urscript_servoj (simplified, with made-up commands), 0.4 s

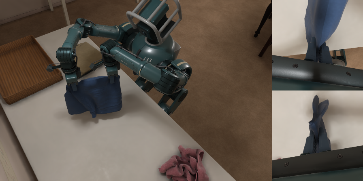R joints 120 7 -98 59 -63 102 -106, 512 -27 1050, 1 0 -100, -36 -93 0, 8. L joints 135 23 -98 104 132 -90 56, 339 39 1048, 0 -1 -100, -37 -93 1, 8. Torso joints 262. Base. Camera 727 709 1886, -41 -49 -77, -79 62 2
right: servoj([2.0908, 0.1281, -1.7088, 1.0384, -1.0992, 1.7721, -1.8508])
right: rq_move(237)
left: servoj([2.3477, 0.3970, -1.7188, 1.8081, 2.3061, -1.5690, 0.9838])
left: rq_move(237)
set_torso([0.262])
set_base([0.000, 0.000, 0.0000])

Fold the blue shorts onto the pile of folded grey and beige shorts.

right: servoj([2.1231, 0.1619, -1.7244, 1.0321, -1.0799, 1.7937, -1.6585])
right: rq_move(246)
left: servoj([2.3024, 0.4368, -1.6731, 1.7376, 2.2590, -1.6681, 0.7052])
left: rq_move(244)
